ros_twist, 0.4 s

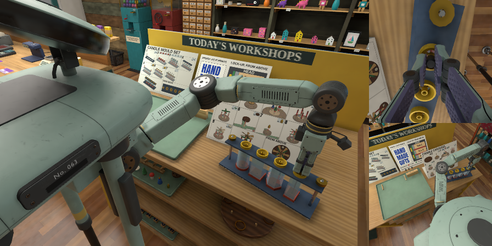R 480 -531 150, -1 -1 -100, -100 10 1, 11. Base. Camera -120 -442 652, 72 40 -56, 48 -88 -2

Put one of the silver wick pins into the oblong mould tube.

twist: {linear: {x: 0.000, y: 0.000, z: 0.000}, angular: {x: 0.00, y: 0.00, z: 0.00}}
gripper: {position: 0.028}
cmd_vel: {linear: {x: 0.000, y: 0.000}, angular: {z: 0.000}}
